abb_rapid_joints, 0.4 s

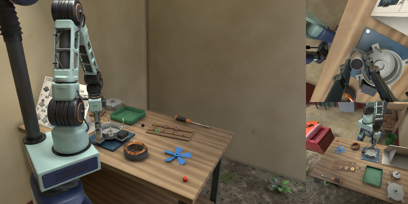R joints -53 16 -3 139 2 25 73, 232 235 101, 1 0 -100, 43 90 0, 33. Torso joints 392. Base. Camera -184 -870 742, 52 76 -39, 82 -57 0
MoveAbsJ [-52.7,15.8,-3.3,139.3,1.5,24.9,73.4], vmax, fine, tool0;
g_MoveTo 32.5;
Set_torso [391.9];
Set_base [0.0,0.0,0.0];

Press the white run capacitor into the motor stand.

MoveAbsJ [-52.3,18.5,-3.1,139.3,1.9,22.2,73.0], vmax, fine, tool0;
g_MoveTo 22.3;
Set_base [-0.1,0.0,0.0];
